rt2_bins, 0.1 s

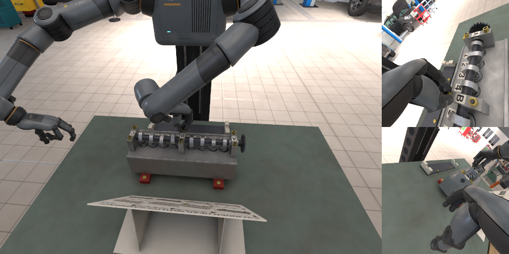R 474 -461 184, 1 0 -100, -34 94 0, 72, tips 17 2 124, 28 91 125, 6 91 125, -13 40 67. L 392 -2 193, 0 0 -100, 70 -72 0, 4, tips 17 -36 123, 24 -58 124, 6 -55 124, -13 -41 65. Base. Camera 912 87 704, -72 -8 -69, -9 100 -2

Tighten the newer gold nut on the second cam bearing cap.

0 128 128 128 128 128 128 64 128 128 128 128 128 128 128 128 128 128 128 128 128 128 128 128 128 93 255 128 128 128 128 128 128 128 128 128 128 128 127 128 128 128
